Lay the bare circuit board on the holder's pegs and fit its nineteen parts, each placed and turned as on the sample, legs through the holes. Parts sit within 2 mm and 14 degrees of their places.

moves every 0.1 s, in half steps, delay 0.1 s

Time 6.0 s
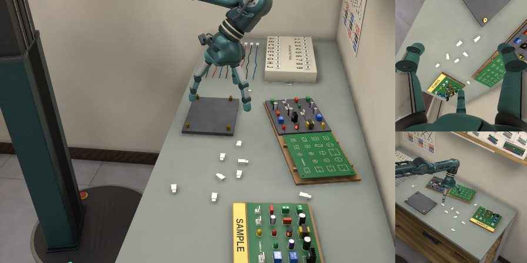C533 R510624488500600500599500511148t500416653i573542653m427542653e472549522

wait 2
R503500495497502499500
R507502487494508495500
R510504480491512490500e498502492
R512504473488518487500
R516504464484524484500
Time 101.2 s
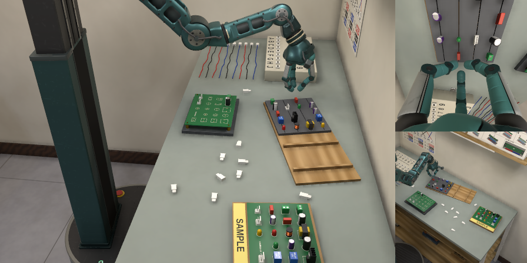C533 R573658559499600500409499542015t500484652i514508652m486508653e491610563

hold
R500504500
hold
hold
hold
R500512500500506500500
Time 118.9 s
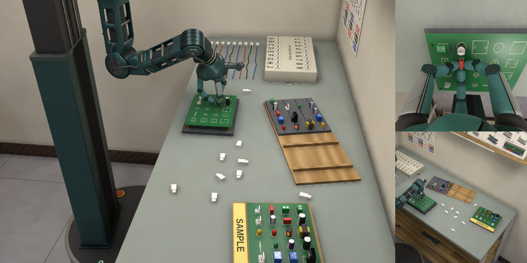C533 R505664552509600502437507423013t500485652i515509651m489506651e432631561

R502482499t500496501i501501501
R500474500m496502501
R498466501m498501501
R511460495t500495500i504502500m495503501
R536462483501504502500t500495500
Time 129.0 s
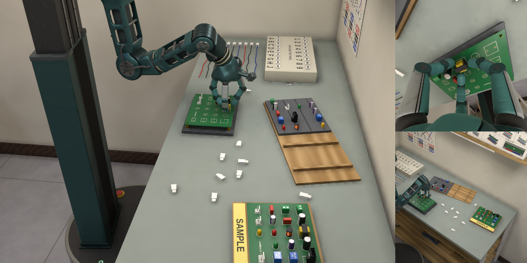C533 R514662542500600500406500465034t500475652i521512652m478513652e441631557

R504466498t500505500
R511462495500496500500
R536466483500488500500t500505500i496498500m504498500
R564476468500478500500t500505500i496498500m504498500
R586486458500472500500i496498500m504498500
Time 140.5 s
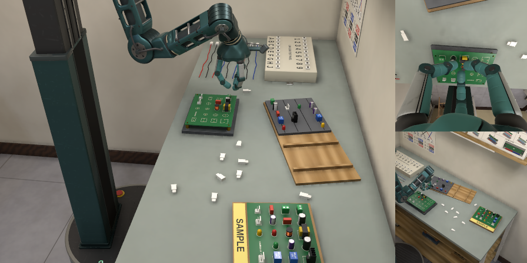C533 R521646544499600500445499416011t500485650i511506650m489506650e453615552

R569498506500462500500t500495503i506504504m494504504
R571500505499462498500
R571504505499462498500
R568508504502462499500
R568514504502462499500
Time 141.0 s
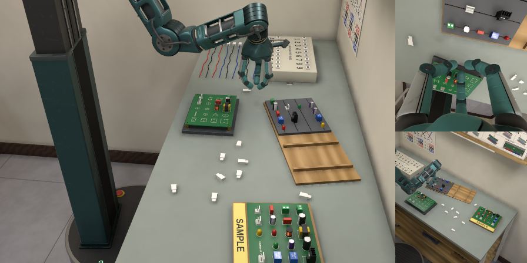C533 R539646545500600500477500403018t500482652i515508652m485508652e472607548

R563522502500464500500
R554532503499470498500
R541542503499478498500
R528546503500484500500
R513542500
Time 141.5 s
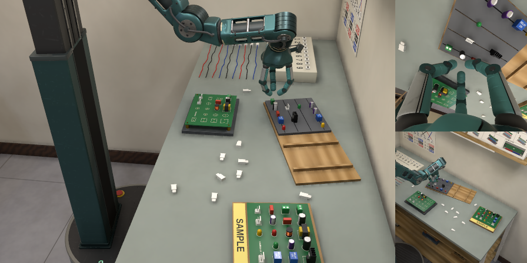C533 R553654546500600500503500400020t500482652i515509653m485509653e489596545

R504532500502496499500
R500518500
R500506500499500498500
hold
R498500501
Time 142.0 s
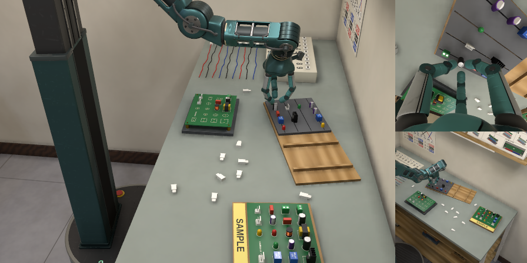C533 R554660546500600500506500400020t500482652i515509653m485509653e492593545

hold
hold
R499508498
R500518500
R500522500
R500520500
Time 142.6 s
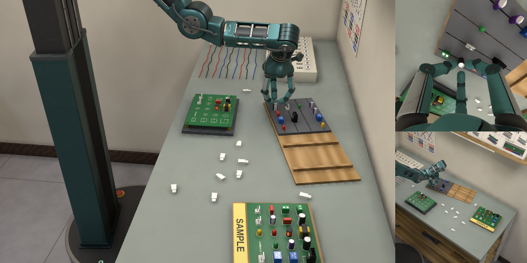C533 R554662546500600500506500400020t500482652i515509653m485509653e492594545

R500514500
R500510500
hold
hold
hold
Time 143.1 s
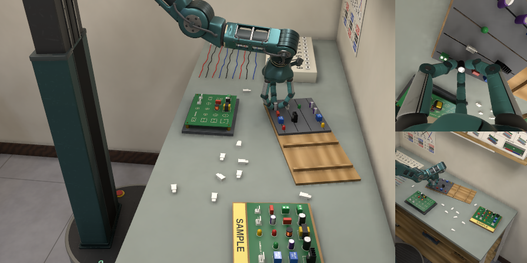C533 R554665546500600500506500400020t500482652i515509653m485509653e493593545

Rt500505500i495497500m505497500
hold
Rt500505500
Rt500501500i498499499m502499499
Rt500506497i492495495m508495495
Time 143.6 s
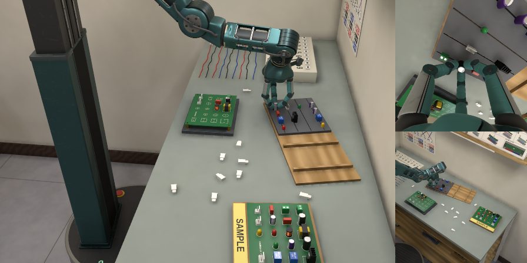C533 R554665546500600500506500400013t500485653i513507653m487507654e493593545

Rt500511494i486492491m514492491
Rt500513492i483490489m517490489
Rt500513493
R500488500
R500470500t500512494
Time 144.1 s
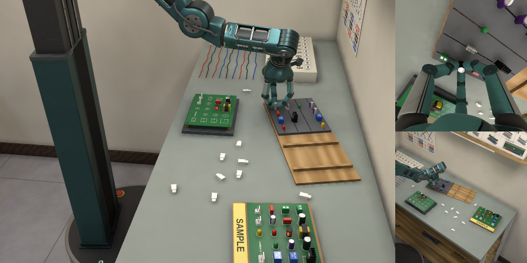C533 R554665546500600500506500400011t500486652i511507652m489507652e493593545

R501456497499498498500
R504452494495492494500
R508460490492482488500
R511476486488474484500
R512488483485470483500
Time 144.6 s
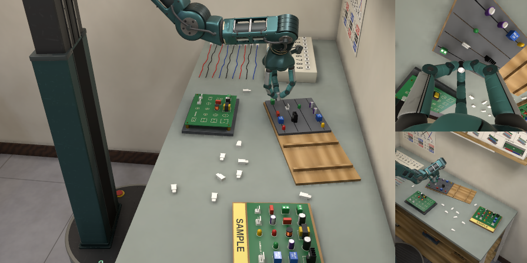C533 R555655544507600496515495401011t500486652i511507652m489507652e490595545

R513494485484470481500
R514494487484470481500
R512496488485468483500
R510496489486468484500
R510496489486468484500
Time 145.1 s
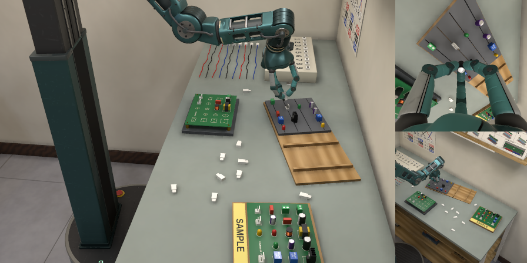C533 R559653540525596488539478411011t500486652i511507652m489507652e488598547

R509496491484466485500
R507496492484466485500
R506494495485466487500
R505494496485466487500
R504494498486466489500
